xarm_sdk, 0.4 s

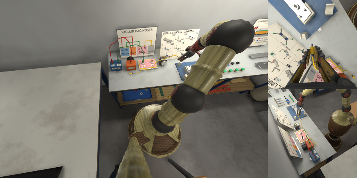R 531 -472 182, 34 -2 -94, -61 76 -24, 16. Camera 35 168 866, 40 -12 -91, -28 -96 0
arm.set_servo_cartesian([531.0, -472.0, 181.6, -165.9, 14.2, -137.7])
arm.set_gripper_position(106)

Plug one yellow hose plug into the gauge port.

arm.set_servo_cartesian([564.7, -455.0, 183.8, -163.9, 30.4, -145.8])
arm.set_gripper_position(3)
